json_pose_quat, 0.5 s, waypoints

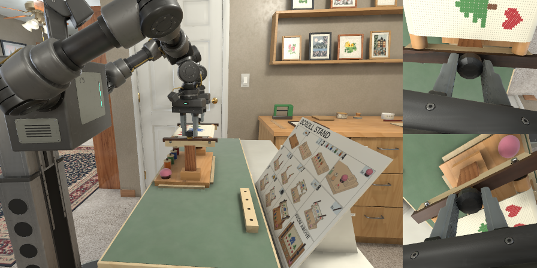R 479 -58 213, 0 0 -100, -92 40 0, 31. L 522 209 214, -1 0 -100, -95 31 1, 31. Base. Camera 473 -824 399, 6 97 -24, 100 -6 -1
{"right": {"position": [0.479, -0.058, 0.213], "rotation": [0.000, -0.549, 0.836, -0.002], "gripper": 0.031}, "left": {"position": [0.522, 0.209, 0.214], "rotation": [0.001, 0.587, -0.810, -0.003], "gripper": 0.031}, "base": [0.000, 0.000, 0.000]}

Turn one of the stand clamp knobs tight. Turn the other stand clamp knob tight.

{"right": {"position": [0.480, -0.058, 0.213], "rotation": [-0.001, -0.175, 0.985, -0.002], "gripper": 0.000}, "left": {"rotation": [0.000, 0.224, -0.975, -0.002], "gripper": 0.001}}
